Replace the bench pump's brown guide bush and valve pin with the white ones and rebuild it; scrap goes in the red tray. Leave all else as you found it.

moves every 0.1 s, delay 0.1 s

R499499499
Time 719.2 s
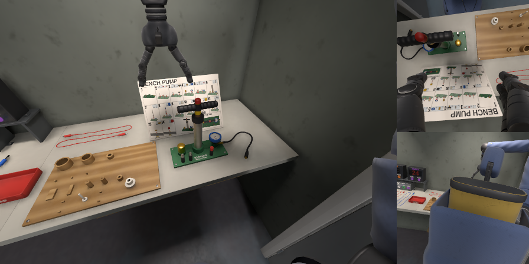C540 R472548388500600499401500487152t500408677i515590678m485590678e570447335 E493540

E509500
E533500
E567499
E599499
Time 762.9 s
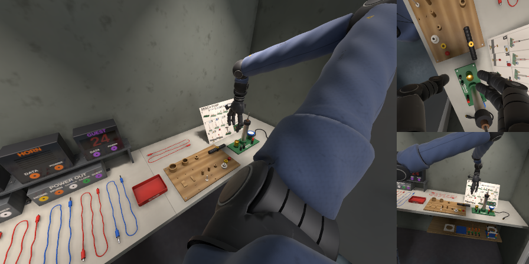C533 R563614454500600500481500598060t500458676i515541678m485540678e617485365 E443533

R524467528501510500500
R528472527501511500500
R533477526500511499500
R536486524500511499500e491502511
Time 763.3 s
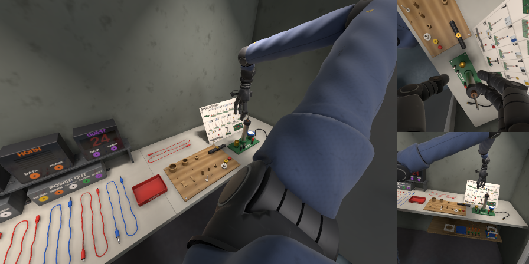C533 R574601467500600500497500600060t500458676i515541678m485540678e614483366 E443533

R537494520501511500500e494505510
R531500514501509500500e498509509
R522502507501506499500
R511501502501503499500
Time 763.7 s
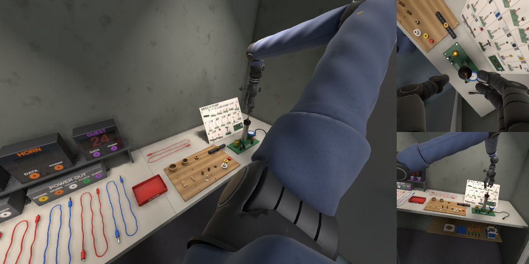C533 R589599475499600500512500599060t500458676i515541678m485540678e613484368 E443533

hold
R500498498
hold
R500501499
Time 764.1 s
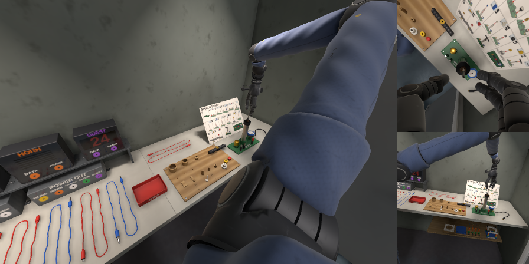C533 R590600476500600501513499599060t500458676i515541678m485540678e613485368 E443533

R500511499
R501523498
R501532498
R500537499500500500500
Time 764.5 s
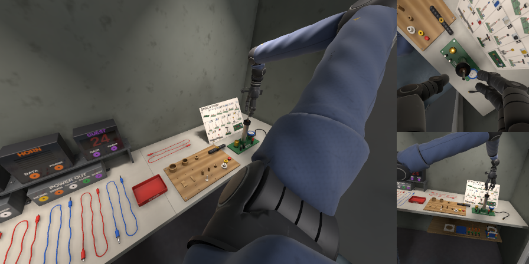C533 R591607476500600500513500599060t500458676i515541678m485540678e615490370 E443533

R499538498
R500537498
R500531498
R500524498
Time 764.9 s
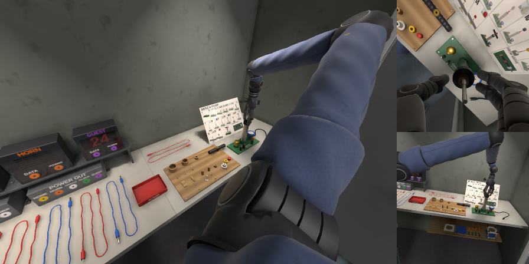C533 R590624475500600500513500599060t500458676i515541678m485540678e617498374 E443533

R500512498
hold
hold
hold
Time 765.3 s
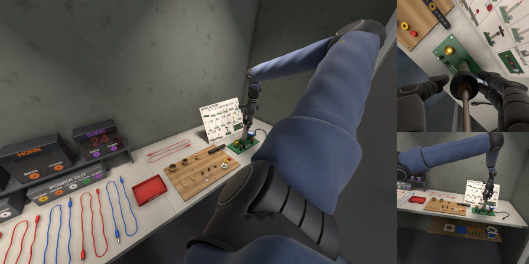C533 R590630475500600500513500599060t500458676i515541678m485540678e617500374 E443533

Rt500504500i500496500m500496500
Ri500495500m500495500
Rt500504500
R500498499t500504500i500495500m500495500
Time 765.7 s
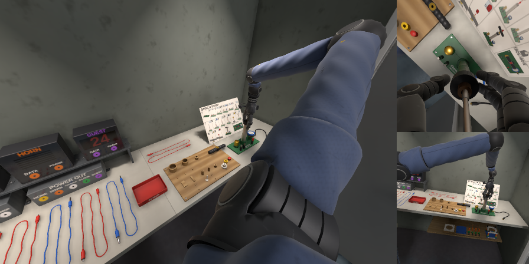C533 R591630475500600500513500599052t500462676i515536678m485536678e617500374 E443533

Rt500504500i500495500m500495500
Rt500504500i500495500m500495500
Rt500504500i500495500m500495500
Rt500504500i500495500m500495500
Rt500504500i500495500m500495500
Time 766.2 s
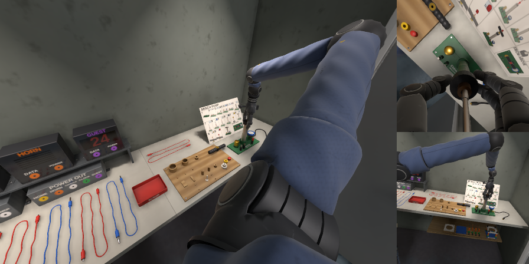C533 R591629475500600500513500599041t500467676i515531678m485530678e617500374 E443533

Rt500504500i500495500m500496500
Rt500504500i500495500m500496500
Rt500504500i500495500m500496500
Rt500499500i500501500m500496500
Rm500496500
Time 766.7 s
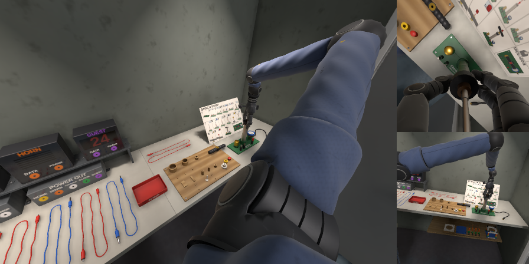C533 R591629475500600500513500599033t500470676i515527678m485524678e617500374 E443533

Rt500505499i500494498m500497499
Rt500519494i500484495m500487495
Rt500531487i500475491m500478491
Rt500526489i500478492m500480492
R500498499500501500500t500522492i500480494m500483494
R500497499500505500500t500522492m500483494
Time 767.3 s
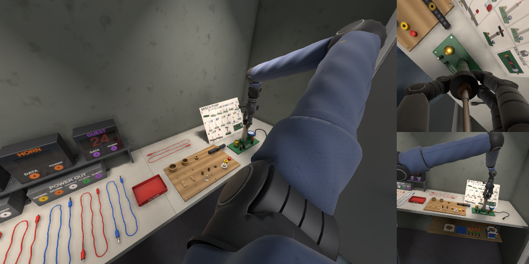C533 R590630475501600501513499599027t500474675i515525678m485522677e618500374 E443533

R500497499500510500500t500524491i500479493m500482494
R500498499499515501500t500527488i500477491m500479492e498508507
R500498499499519501500t500530486i500475490m500477491
R500498499499521500500t500532485i500473489m500476490
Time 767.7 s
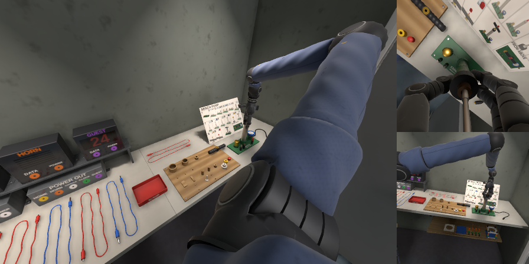C533 R590630475500600501530499595027t500474676i515524678m485521677e619502374 E443533

R500497499500521500500
R500497499500517500500
R500497500499513500500
R500497500499508500500
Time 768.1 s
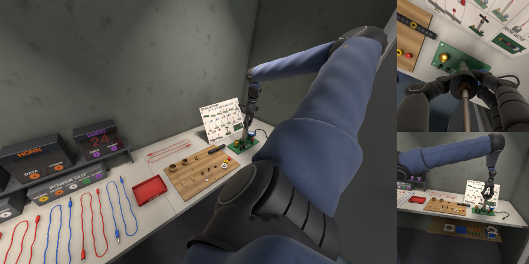C533 R590630475501600501554499584026t500474676i515524678m485521677e620504374 E443533

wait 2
Rt500525490i500480493m500482493
Rt500509497i500493498m500494498
Rt500499500i500501500m500501500
Rt500498500i500502500m500502500
R500498499t500498500i500503500m500503500
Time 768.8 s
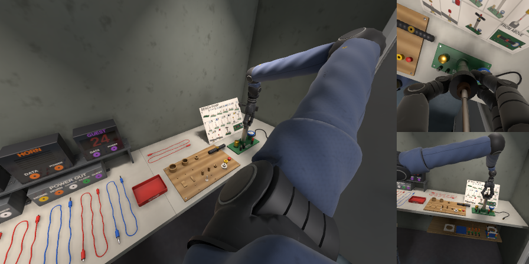C533 R590630476501600501557499582031t500470676i515525678m485523677e620504374 E443533

Rt500498500i500504500m500504500
Rt500488500i500514500m500514500
Rt500484500i500514500m500515501
Rt500488500
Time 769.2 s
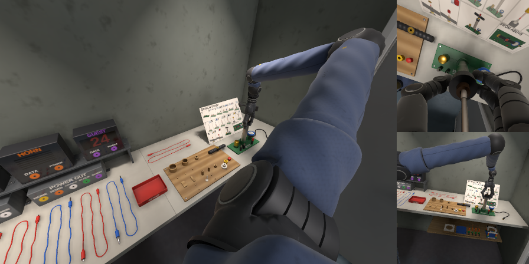C533 R590630476501600500558499581051t500461676i515536678m485534678e620505375 E443533

Rt500497500m500507500
R500497498m500503500
R500492498
R500486498
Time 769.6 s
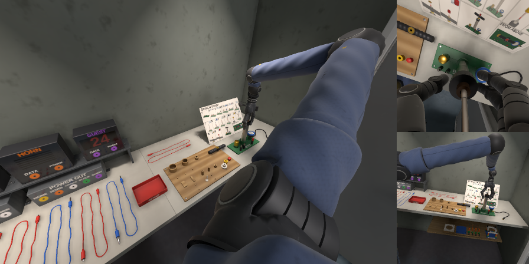C533 R590629475501600500558500581060t500457676i515541678m485540678e620504374 E443533

R500483498
R500485498
R501490499
hold
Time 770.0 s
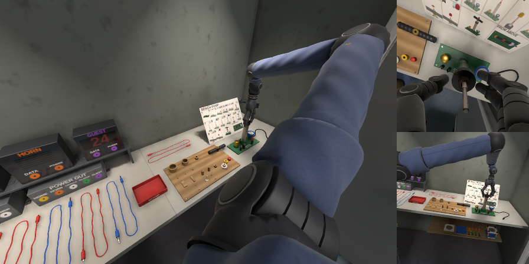C533 R590623476501600500558499581060t500458676i515541678m485540678e620502373 E443533

hold
hold
Rt500504500i500496500m500496500
Rt500505500i500495500m500495500
R500498498m500495500
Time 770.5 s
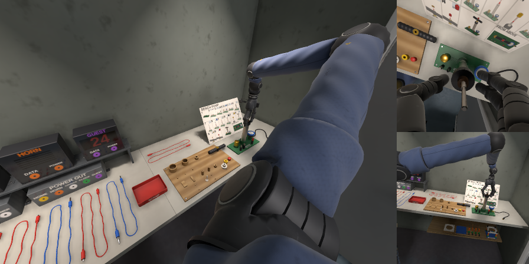C533 R590623476501600500558500581057t500459676i515539678m485539678e620502373 E443533

Rt500505500i500495500m500495500
Rt500505500i500495500m500495500
Rt500505500i500495500m500495500
Rt500505500i500495500m500495500
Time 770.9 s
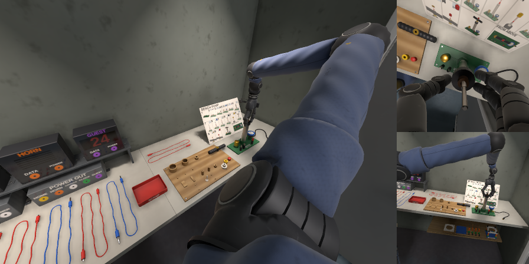C533 R590623475501600500558500581046t500465676i515533678m485533678e620502373 E443533

Rt500499500i500499500m500495500
Rt500499500m500495500
Rt500501500i500499500m500499500
Rt500515496i500489497m500492497
Rt500528491i500479494m500482494
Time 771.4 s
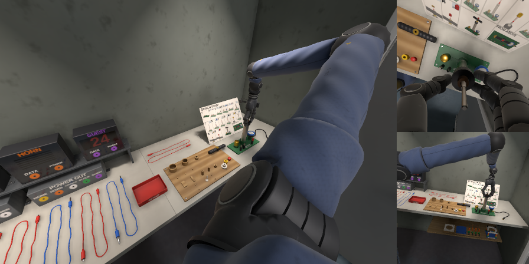C533 R590623475501600500558500581042t500466677i515532678m485529678e620502373 E443533

Rt500536485i500472490m500474490
R500498499500494500500i500473491
R500497499500487500500i500472491m500474491
R500497499500481500500
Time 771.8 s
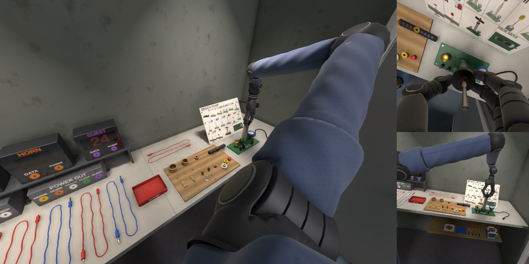C533 R590623475501600500550499586038t500469676i515531678m485527677e619501373 E443533

R500497499500476500500
R500497499500473500500
R500497499500474500500
R500496498500478500500
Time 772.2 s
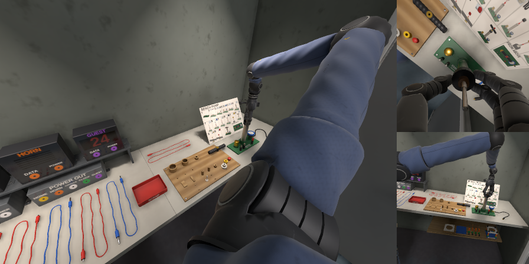C533 R590623475501600500515499599038t500469676i515531678m485528678e617497373 E443533

R500496498500484500500
R500497498500491500500
hold
hold
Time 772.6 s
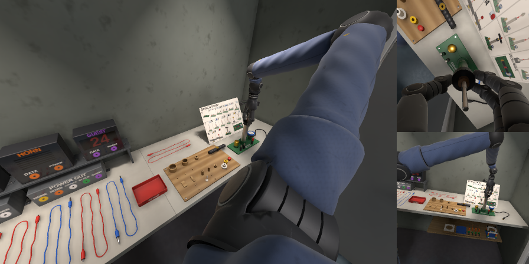C533 R591623475501600501499499600038t500469676i515531678m485528678e616495372 E443533

R500497498499488500500t500531487i500474491m500475491e490498507
R500496499499474500500t500528490i500476493m500478493
R499496499500461499500t500525491i500478494m500480494
R500497499500452499500t500524492i500480494m500481494
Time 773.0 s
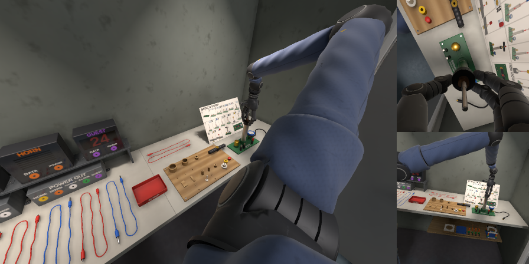C533 R591623476501600501464499593038t500469676i515531678m485528678e612490373 E443533

R500497498499448499500t500523492i500481494m500482494
R500497498499447499500t500522493i500482495m500483495e475484510
R500497498499447499500t500521493m500484495
R500497498500447499500i500483495
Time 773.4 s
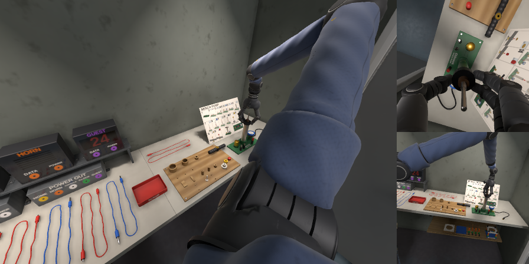C533 R591623476501600500408500539039t500468676i515531678m485528678e603482374 E443533

R500497498500447500500t500521493e473487509
R500497498500447499500t500520493m500485495
R500497498500447499500
R500497498500447499500
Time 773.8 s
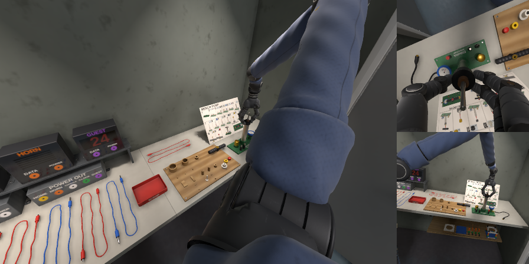C533 R591623476500600500408500461039t500468676i515531678m485528678e592474376 E443533

R500497498500447499500
R500497498501447499500
R500497498501447499500e468493512
R501497498501447499500t500520494i500484496m500486496
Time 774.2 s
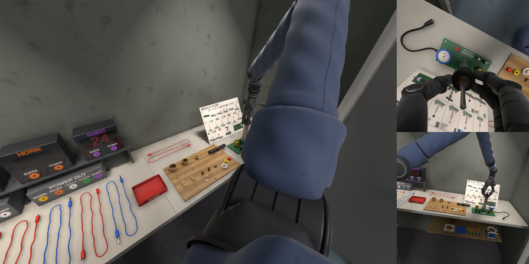C533 R590623476500600500466500406039t500468676i515531678m485528677e579468379 E443533

R500498499501447499500
R500498499501448500500
R500498499501448500500
R500498499501447500500
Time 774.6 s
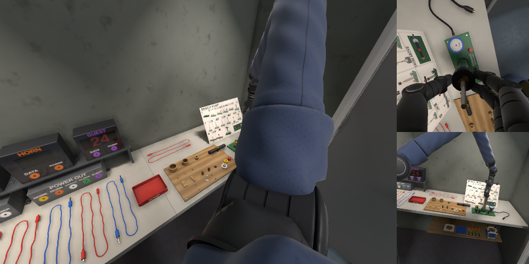C533 R590623476500600499544499410039t500468676i515531678m485528678e565466383 E443533

R500498499501447500500e469506514
R500498499501447500500
R500498499501447500500
R500499499501447501500
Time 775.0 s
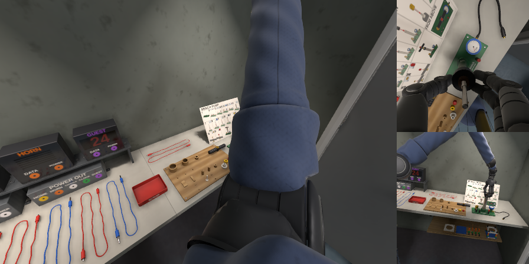C533 R591622476501600499595499470039t500469676i515532678m485529678e550466387 E443533

R500499499501448501500
R499499500501447501500
R499499500500447500500
R499499500500447500500
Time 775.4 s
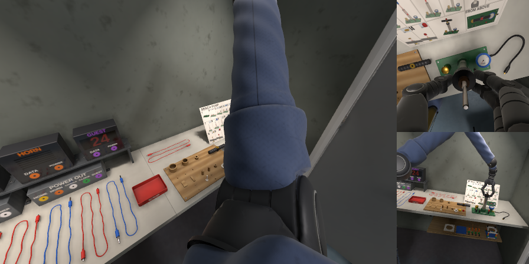C533 R591622475502600500588499548039t500469676i515532678m485529678e537470392 E443533

R498499500500447501500
R498499499500449501500e482523517
R498499499500458501500
R498499499500468501500
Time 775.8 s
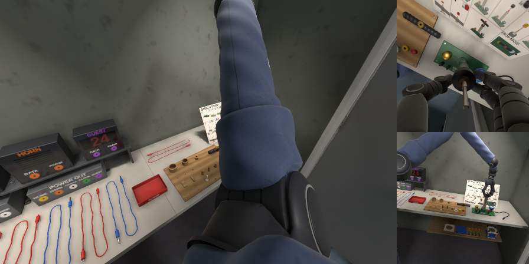C533 R591622475501600500532499595039t500469676i515532678m485529678e527477396 E443533

R497499499500482501500
hold
hold
Rt500514496i500487497m500488497
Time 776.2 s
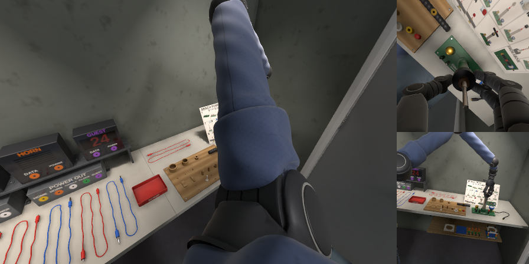C533 R592622475501600501517499599039t500469676i515532678m485529678e525478397 E443533

Rt500505499i500495499m500496499
Rt500499500i500501500m500501500
Rt500498500i500502500m500502500
Rt500497500i500503500m500503500
Rt500496500i500505500m500503500
Rt500491500i500507500m500509500
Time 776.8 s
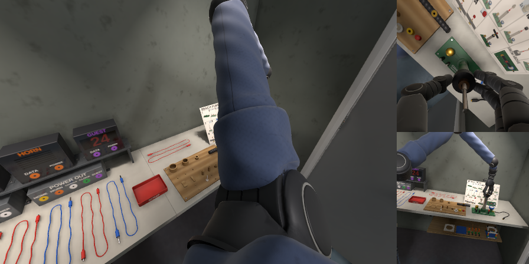C533 R591622475501600500516500599046t500466677i515534678m485533678e525478397 E443533

Rm500509500
Rt500495500
Rm500502500
R501498499500502500500m500499500
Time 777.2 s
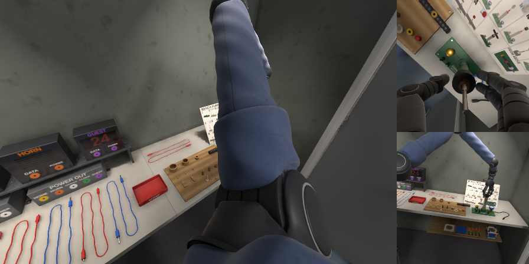C533 R591622475500600500517500599060t500458677i515540678m485542678e526478397 E443533

R501498499500512500500
R500499498500524500500
R500498498500537501500
R500498499501547501500
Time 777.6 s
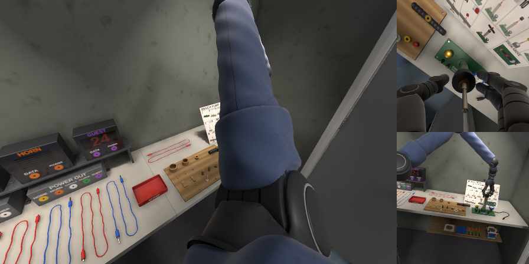C533 R591622475500600500542500591060t500458677i515540678m485541678e531475395 E443533

R501498498500551500500
R500498499500551500500
R500498499500551500500e526496494
R499498498500551500500
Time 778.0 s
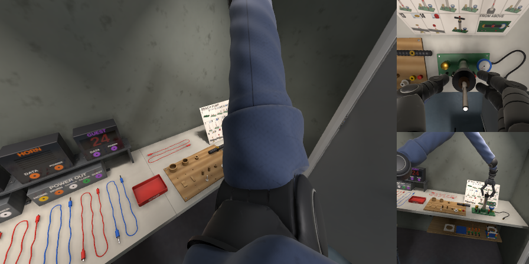C533 R591622475500600500594500535060t500458677i515540678m485541678e543469390 E443533

R500498498500551500500
R500498499500551500500
R500498499500551500500
R500498499500551500500
